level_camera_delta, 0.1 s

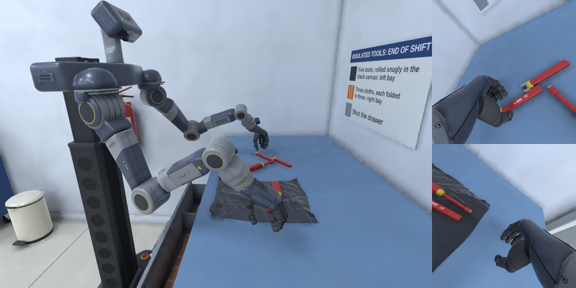R 117 390 533, 1 100 7, 99 0 -11, 36, tips 15 21 124, 21 72 125, 4 72 125, -13 72 122, -27 75 109. L 233 405 1202, 2 100 -4, -89 0 -47, 34, tips 15 -23 125, 21 -71 125, 4 -71 125, -13 -72 122, -27 -74 109. Base. Camera 1282, -1 30 95, 100 4 0

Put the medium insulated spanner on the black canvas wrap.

R500500500500500500501t500501500i500500500m500500500r500500500l500500500 L501504500500500500501t500500500i500500500m500501500r500500500l500501500 B500500500
